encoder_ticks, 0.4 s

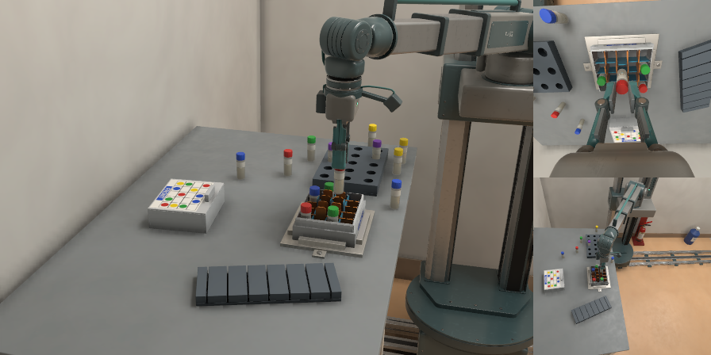R joints 29 98 159 162 0 -98 -117, 728 -373 157, 0 0 -100, 100 -3 0, 19. Torso joints 642. Base. Camera 1866 -237 635, -88 -22 -41, -24 97 0
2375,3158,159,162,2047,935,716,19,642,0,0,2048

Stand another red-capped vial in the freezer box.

2376,3148,159,161,2048,946,715,14,642,0,0,2048
